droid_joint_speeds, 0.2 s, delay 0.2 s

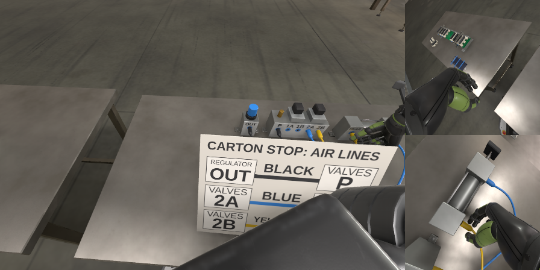R joints 111 110 -120 72 -95 73 -95, 221 -703 52, 35 46 -81, -37 -73 -58, 19, tips 15 30 124, 23 64 125, 6 64 125, -10 41 65, -22 39 58. L joints 133 70 -99 123 -83 105 -89, 360 300 344, -14 -23 -96, -74 -62 26, 20, tips 15 -30 125, 24 -64 125, 6 -64 125, -10 -40 66, -21 -39 60. Torso joints 465. Base. Head -23 52. Camera 89 -31 577, 57 -24 -79, -39 -92 0

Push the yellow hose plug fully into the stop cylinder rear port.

[0.00, -0.01, -0.01, -0.01, 0.00, -0.01, 0.00, 0.88, 0.004, 0.020, 0.000, 0.000, -0.025, 0.000, 0.000, -0.021, 0.000, 0.000, 0.000, 0.000, 0.000, 0.000, 0.000, 0.00, 0.00, 0.00, 0.00, 0.00, 0.00, 0.00, 0.80, 0.000, 0.000, 0.000, 0.000, 0.000, 0.000, 0.000, 0.000, 0.000, 0.000, 0.000, 0.000, 0.000, 0.000, 0.000, 0.000, 0.000, 0.000, 0.00, 0.00, 0.00]
